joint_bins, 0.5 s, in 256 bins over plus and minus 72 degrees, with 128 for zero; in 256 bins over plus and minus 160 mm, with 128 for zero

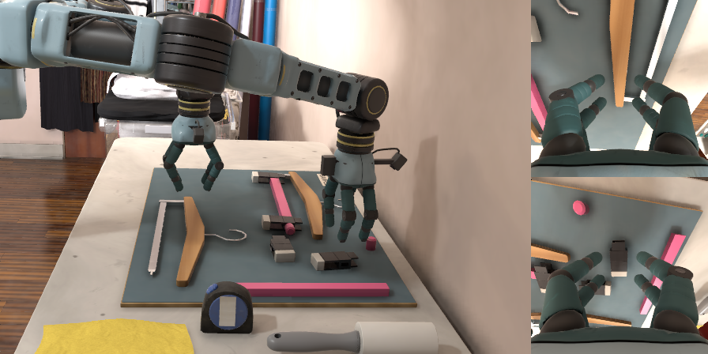R joints 88 50 -105 61 -83 76 -64, 564 -406 82, 0 0 -100, -27 -96 0, 44, tips 19 -30 131, 19 30 131, -19 30 131, -19 -30 131. L joints 84 -3 -98 77 -94 81 -117, 419 -98 82, 0 1 -100, -95 31 1, 38, tips 19 27 131, 19 -27 131, -19 -27 131, -19 27 131. Torso joints 641. Base. Camera -71 -1202 491, 48 82 -31, 87 -49 5

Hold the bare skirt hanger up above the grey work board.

128 128 128 127 128 128 128 101 128 128 128 128 128 128 128 128 128 128 128 128 128 128 128 128 128 128 127 87 128 128 128 128 128 128 128 128 128 128 128 128 128 128 128 128
